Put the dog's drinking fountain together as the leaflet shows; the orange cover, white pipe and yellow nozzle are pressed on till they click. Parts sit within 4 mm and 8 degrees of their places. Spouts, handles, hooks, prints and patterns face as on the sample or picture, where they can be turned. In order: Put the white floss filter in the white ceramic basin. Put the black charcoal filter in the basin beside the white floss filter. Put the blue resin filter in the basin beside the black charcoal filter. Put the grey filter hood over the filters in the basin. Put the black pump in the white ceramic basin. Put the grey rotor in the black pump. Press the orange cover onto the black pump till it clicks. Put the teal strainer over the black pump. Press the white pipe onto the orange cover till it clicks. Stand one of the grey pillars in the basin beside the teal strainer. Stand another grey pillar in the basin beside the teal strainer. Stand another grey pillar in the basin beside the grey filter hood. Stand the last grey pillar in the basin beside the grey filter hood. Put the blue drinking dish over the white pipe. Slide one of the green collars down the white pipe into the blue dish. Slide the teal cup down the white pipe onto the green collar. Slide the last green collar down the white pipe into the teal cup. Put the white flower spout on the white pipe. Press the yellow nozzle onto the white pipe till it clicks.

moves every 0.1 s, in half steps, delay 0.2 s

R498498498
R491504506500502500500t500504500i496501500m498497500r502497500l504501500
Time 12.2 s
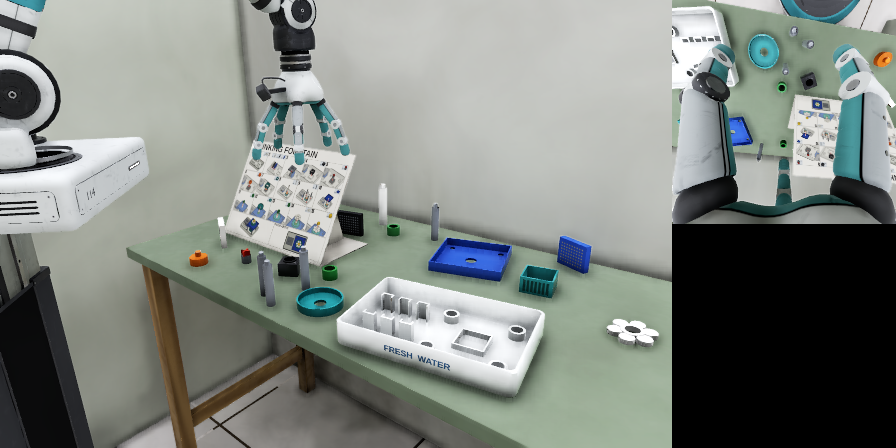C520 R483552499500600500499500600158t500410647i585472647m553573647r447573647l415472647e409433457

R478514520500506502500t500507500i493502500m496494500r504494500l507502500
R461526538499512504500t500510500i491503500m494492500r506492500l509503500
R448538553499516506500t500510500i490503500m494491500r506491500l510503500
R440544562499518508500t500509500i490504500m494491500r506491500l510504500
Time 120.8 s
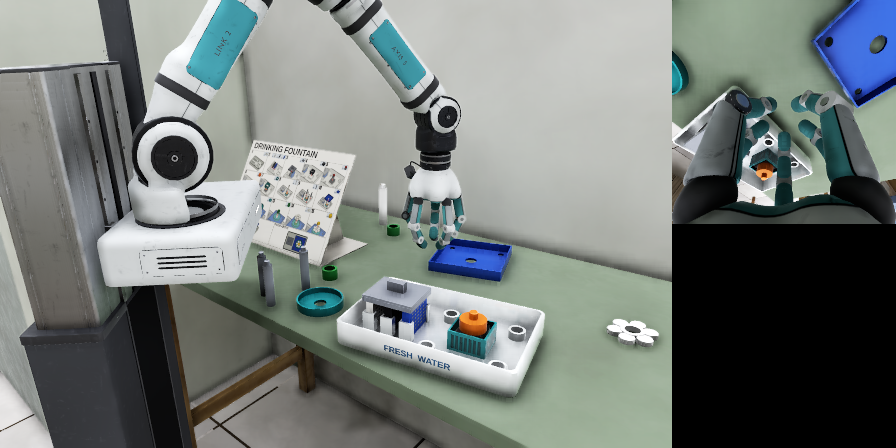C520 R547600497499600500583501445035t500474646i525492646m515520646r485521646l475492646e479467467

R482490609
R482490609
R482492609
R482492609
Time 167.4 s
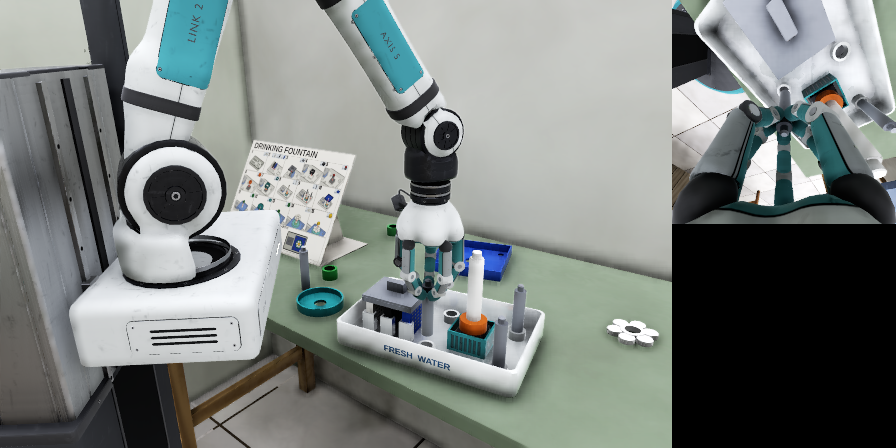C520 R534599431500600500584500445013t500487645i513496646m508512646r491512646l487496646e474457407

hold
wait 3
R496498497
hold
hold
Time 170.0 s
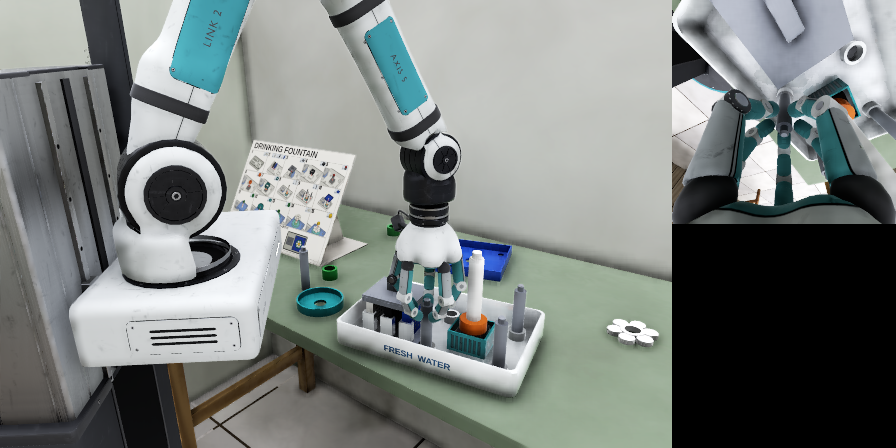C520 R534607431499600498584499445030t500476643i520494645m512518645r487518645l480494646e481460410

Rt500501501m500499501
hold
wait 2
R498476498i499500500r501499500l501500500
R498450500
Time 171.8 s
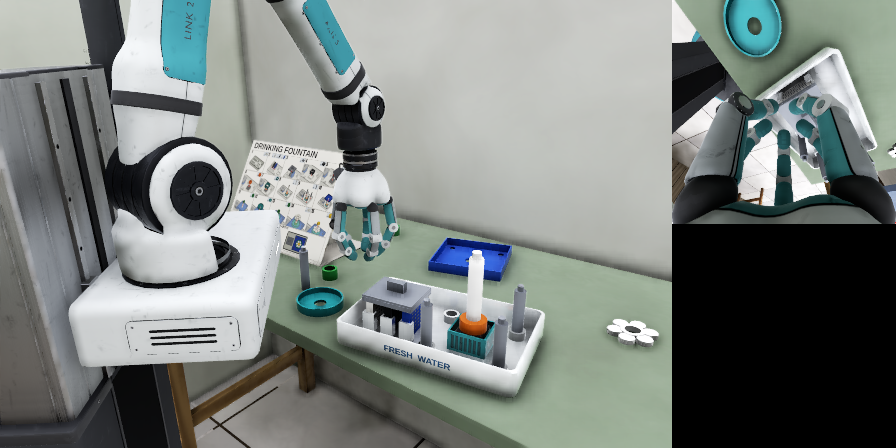C520 R508592462500600497584498445033t500476647i523492647m514520647r486519646l477493646e462455412

R432514585
R432514583
R435514580
R442514571
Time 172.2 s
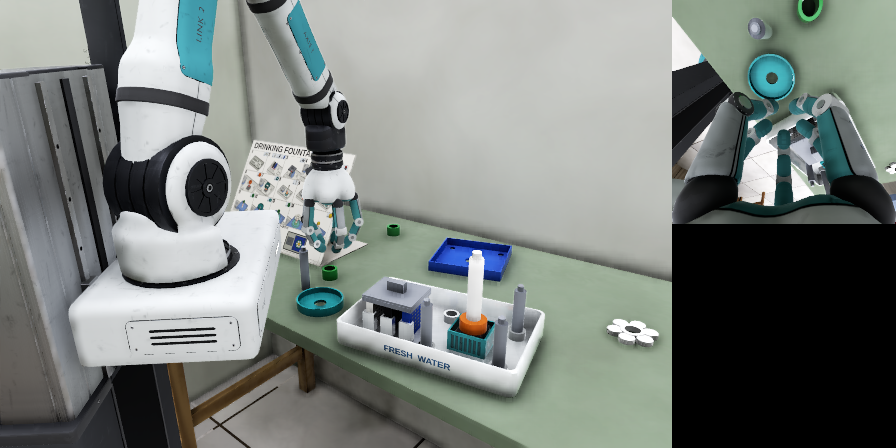C520 R494596481500600498584499445033t500476647i523492647m514520647r486519646l477493646e462457421

R456510553
R472506533
R487502514
hold
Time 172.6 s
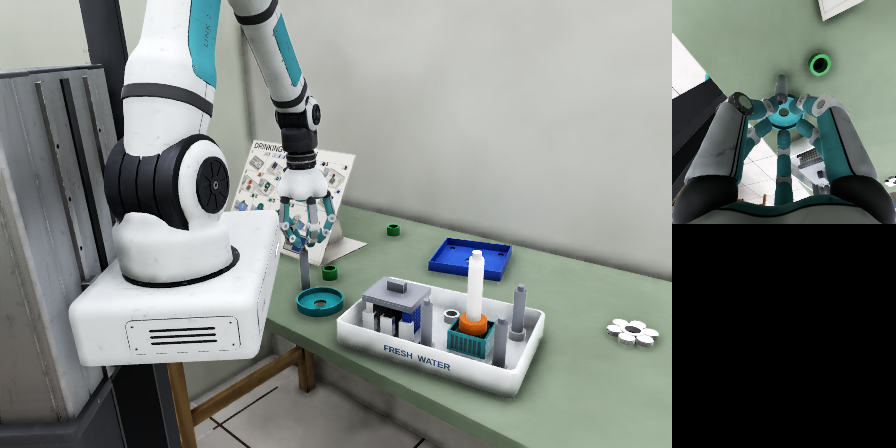C520 R481598497500600498584499445033t500476647i523492647m514520647r486519646l477493646e460461432

R500500498502500500500
hold
hold
R500510498
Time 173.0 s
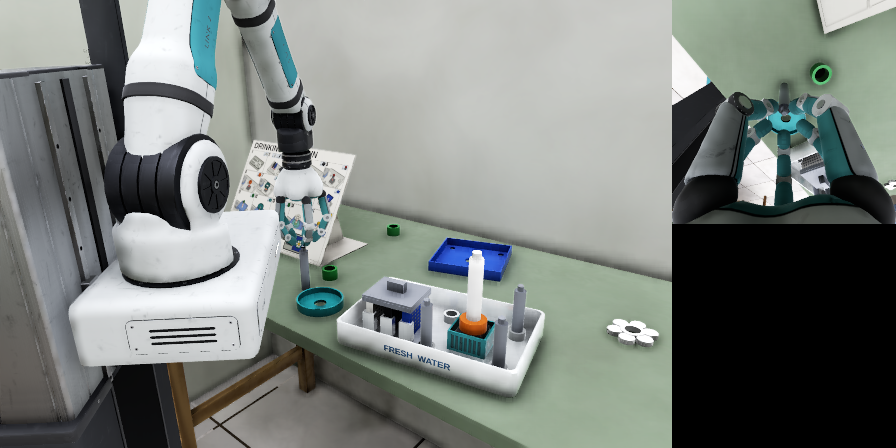C520 R480599498500600499584499445033t500476647i523492647m514520647r486519646l477493646e460461432

R500524498
R500534498502500500500
R500536498
R500530498
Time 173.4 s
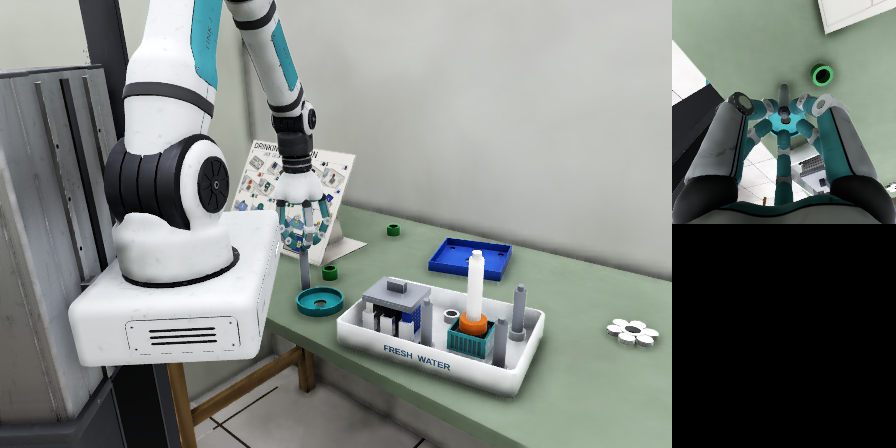C520 R480602498500600499584500445033t500476647i523492647m514520647r486519646l477493646e461462435

R500520498
hold
R498502498
hold
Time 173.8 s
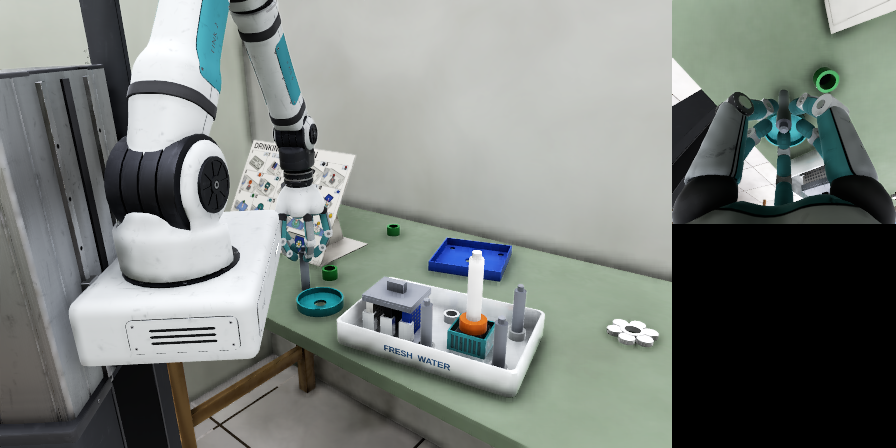C520 R480608498500600500584500445033t500476647i523492647m514520647r486519646l477493646e462464439

hold
Rt500502500i498501500m499498500r501499500l501501500
Rt500505500i495502500m497496500r503496500l505502500
Rt500509500i492503500m495493500r505494500l508503500
Rt500511500i490504500m494491500r506492500l510503500
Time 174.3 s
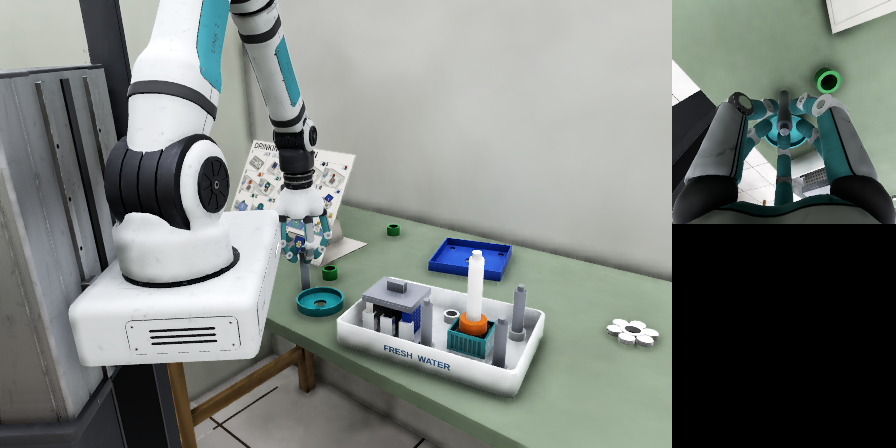C520 R480609498500600500584500445032t500476647i522492647m514520647r486519646l478493647e462464439

Rt500505499i498501499m497496499r503496499l504501499
Rt500507496i488504494m493490494r507490494l511503494
Rt500517488i476508482m485480482r515480483l524507483
Rt500525482i465511471m479471471r521471472l533511472
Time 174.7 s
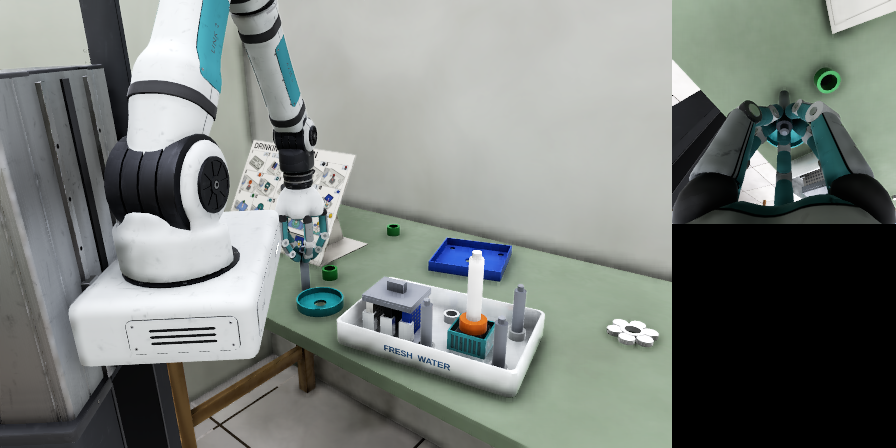C520 R480608498500600500584500445017t500485647i515495648m510514648r490514647l485495647e462464439

R500494498t500525481i466511470m479471471r521471471l533512471
R500476498t500524482i467510472r521472472l533511472
R505454497m480472472
R516438491
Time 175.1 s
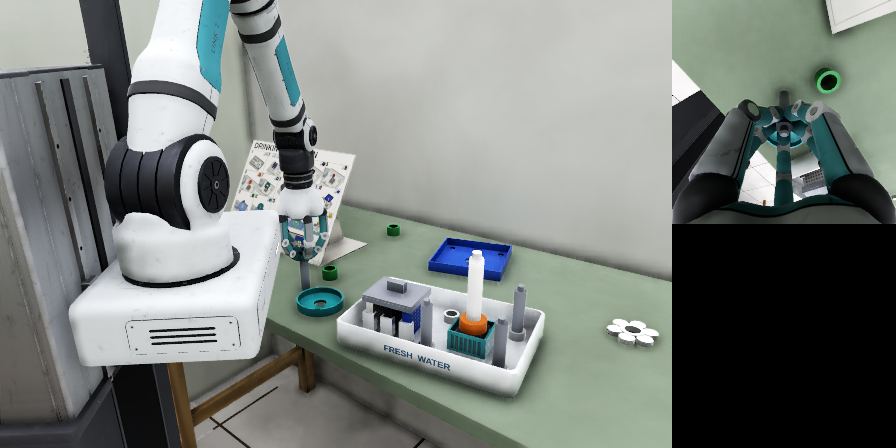C520 R480608498500600500584500445013t500487645i513496645m508512645r491512645l487496645e461463437

R531434483t500523483
R560446474
R586464465
R599480457
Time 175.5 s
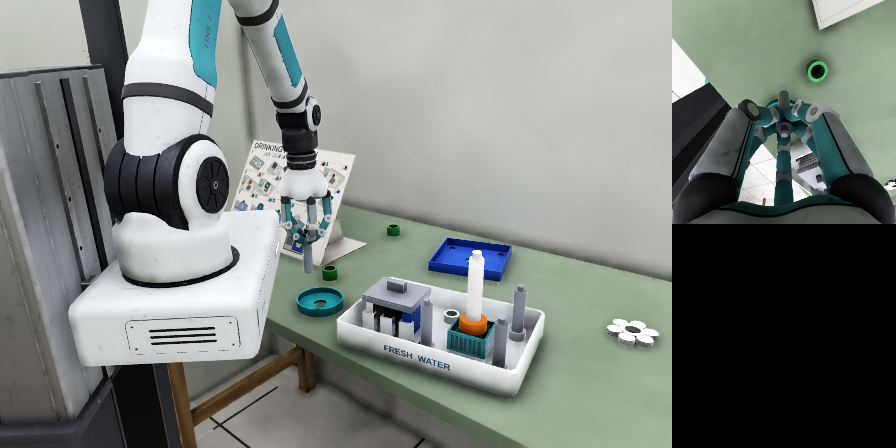C520 R484597496500600501584500445013t500487645i513496645m508512645r491512645l487496645e460460430

R602488452
R603488448
R601488445
R598490441m481471472r522472471l532512472
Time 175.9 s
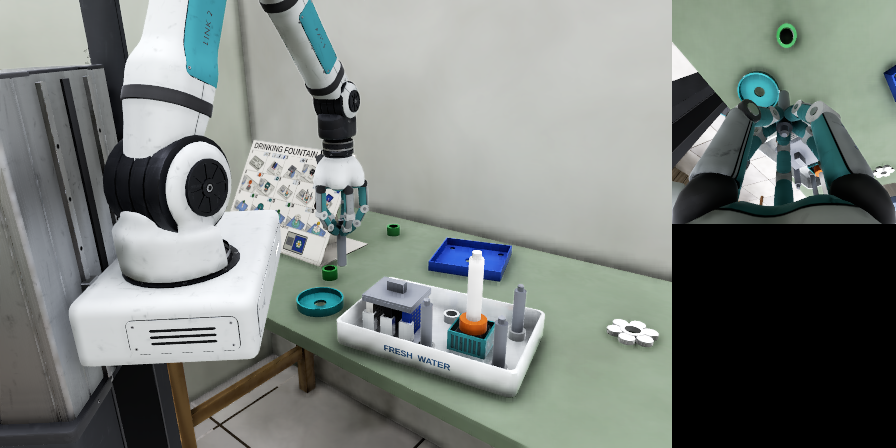C520 R503591488499600501584501445013t500487645i513496645m508512645r491512645l487495645e465458424

R595490436
R592490431
R588488429
R585492426
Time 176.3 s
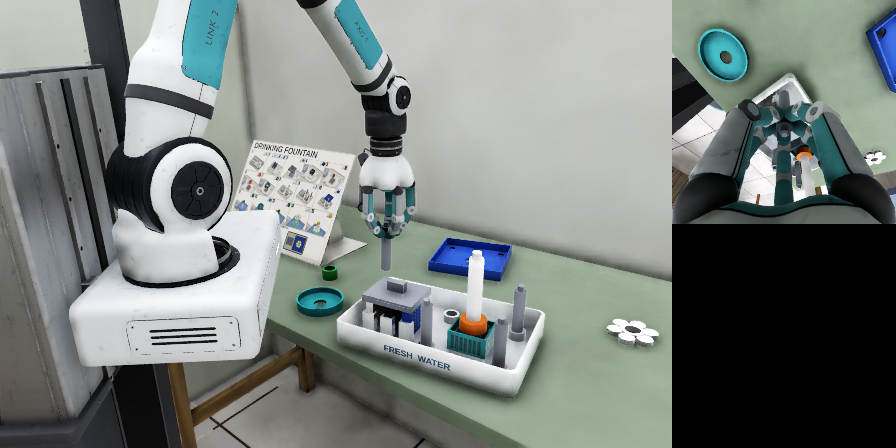C520 R525589476499600501584501445013t500487645i513496645m508512645r491512645l487496645e472459420

R582500430
R563524442
R544548461
R522552480
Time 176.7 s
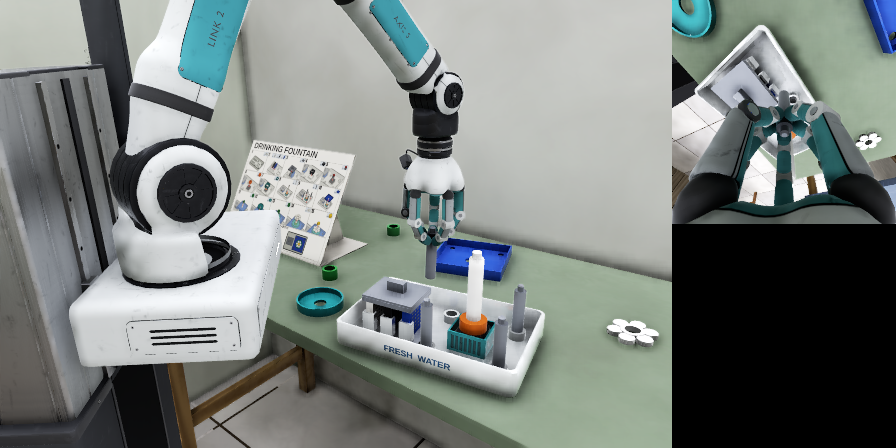C520 R546589459499600501584501445013t500487645i513496645m509512645r491512645l487496645e481461417

R506540491
R498520498
hold
hold
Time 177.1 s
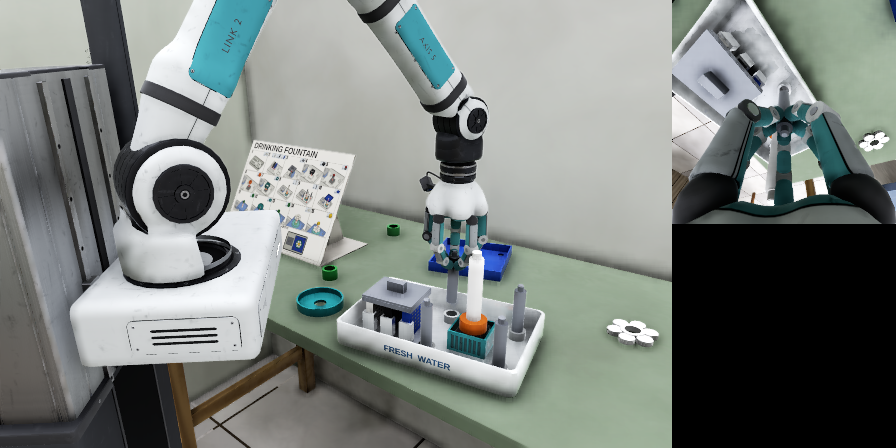C520 R550599455499600500584501445013t500487645i513496645m509512645r491512645l487496645e487464419

hold
R498510498498500498500
R498522500497500495500
R496526499
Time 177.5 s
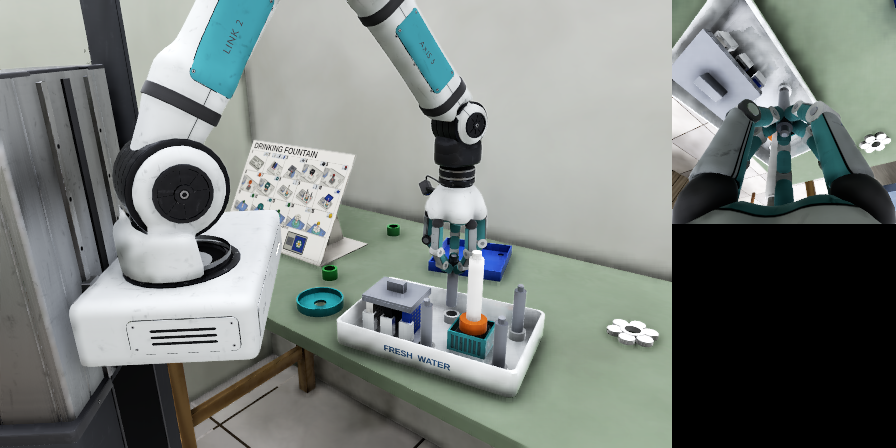C520 R550599455500600500584500445013t500487645i513496645m509512645r491512645l487496645e487464419

R496522497
R498518498t500523484i467509473r522472470l532512473
R498516498
R498510498
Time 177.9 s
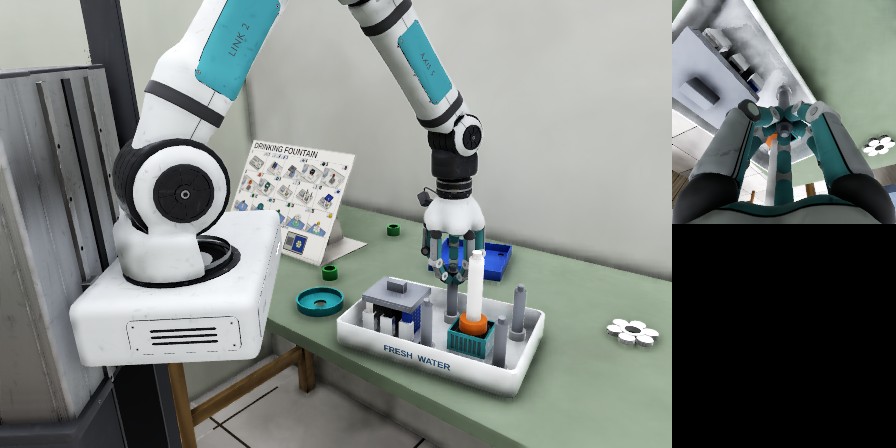C520 R550605455502600499584498445013t500487645i513496645m509512645r491512645l487496645e490467421

hold
hold
hold
Rt500494498i502499499m501502499r499501498l497499499
Rt500491498i507498500m504506500r496506500l493498500
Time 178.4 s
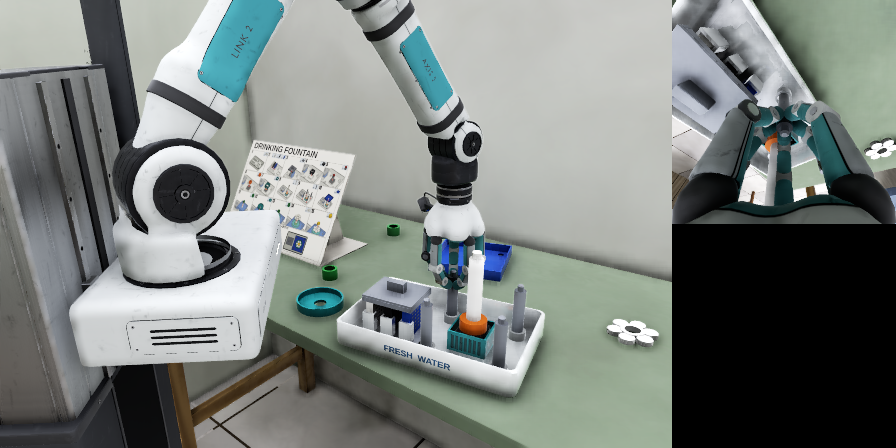C520 R550607455502600499584498445013t500487645i513496645m509512645r492512645l487496645e491467422

Rt500491498
Rt500490498i507499500m504506500r496506500l493499500
Rt500486501i507498499m504506499r496506499l493498499
Rt500489503i507497500m505506500r495506500l493497500
